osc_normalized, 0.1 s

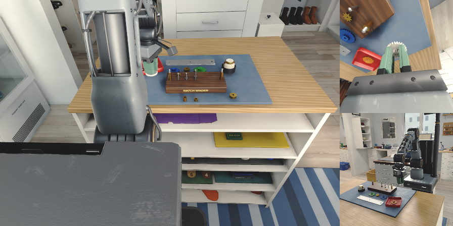R 452 9 105, 0 0 -100, -93 37 0, 15. Base. Camera -208 -115 503, 73 7 -68, 5 -100 -5

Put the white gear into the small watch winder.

[0.029, -0.120, 0.026, 0.002, 0.002, 0.132, 1.00, 0.000, 0.000, 0.000]
